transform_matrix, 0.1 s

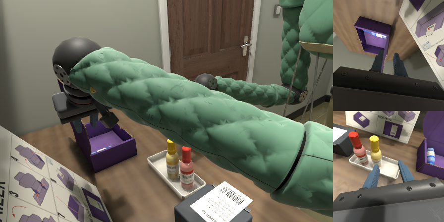R 588 -160 109, 77 42 -48, 59 -75 29, 48. L 838 -134 212, 12 -56 -82, 97 25 -2, 26. Base. Camera 804 375 451, -31 -85 -42, -93 36 -6
right matrix: 0.241 0.591 0.770 0.588 0.512 -0.751 0.417 -0.160 0.825 0.293 -0.484 0.109; gripper: 0.048
left matrix: -0.215 0.969 0.121 0.838 0.791 0.246 -0.560 -0.134 -0.572 -0.024 -0.820 0.212; gripper: 0.026
base: 0.000 0.000 0.000

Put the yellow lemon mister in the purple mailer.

right matrix: 0.343 0.494 0.799 0.569 0.243 -0.868 0.433 -0.132 0.907 0.046 -0.418 0.101
left matrix: -0.215 0.969 0.122 0.837 0.791 0.246 -0.560 -0.133 -0.573 -0.024 -0.819 0.212
